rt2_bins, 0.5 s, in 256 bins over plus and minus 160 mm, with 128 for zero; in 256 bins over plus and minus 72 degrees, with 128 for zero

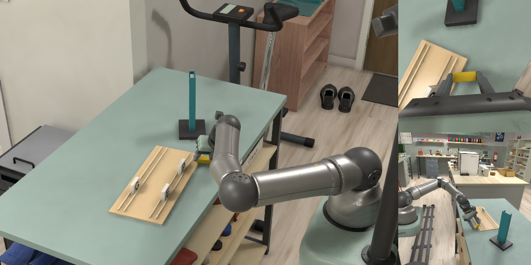R 552 -94 29, 47 -29 -84, -77 -60 -22, 53. Base. Camera -132 1418 1192, 36 -76 -54, -90 -43 1

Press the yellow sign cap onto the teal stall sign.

0 127 128 134 128 128 128 155 128 128 128
